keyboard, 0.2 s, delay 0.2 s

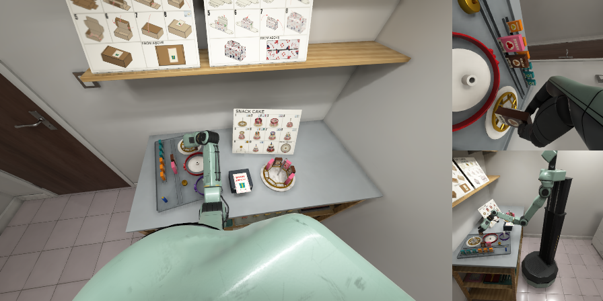R -199 716 634, -2 69 72, -99 7 -9, 4, tips 20 39 148, 21 71 150, 8 54 76, -14 51 68. Base. Head -43 52. Camera 1641, 0 79 62, 100 0 0

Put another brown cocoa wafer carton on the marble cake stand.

> d42 r5 s18 e2 x4
